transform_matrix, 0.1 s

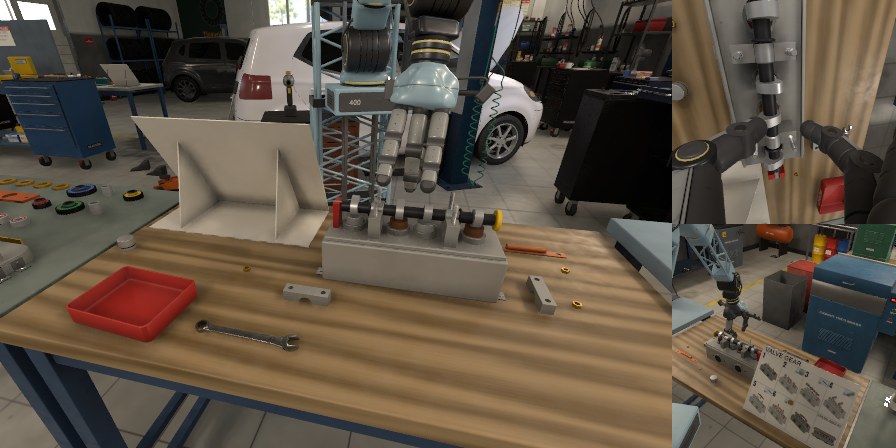R 717 -83 204, 15 -10 -98, 86 -48 18, 36, tips 0 -31 176, 30 122 159, 0 28 178, -30 124 157. Base. Camera 1221 -312 394, -87 16 -47, 18 98 0
matrix: 0.487 0.860 0.152 0.717 0.873 -0.478 -0.096 -0.083 -0.010 0.180 -0.984 0.204; gripper: 0.036; thumb: 0.000 -0.031 0.176; index: 0.030 0.122 0.159; middle: 0.000 0.028 0.178; ring: -0.030 0.124 0.157
base: 0.000 0.000 0.000

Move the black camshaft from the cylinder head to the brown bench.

matrix: 0.418 0.893 0.168 0.715 0.908 -0.409 -0.088 -0.072 -0.010 0.189 -0.982 0.193; index: 0.030 0.125 0.157; middle: 0.000 0.029 0.178; ring: -0.030 0.125 0.157
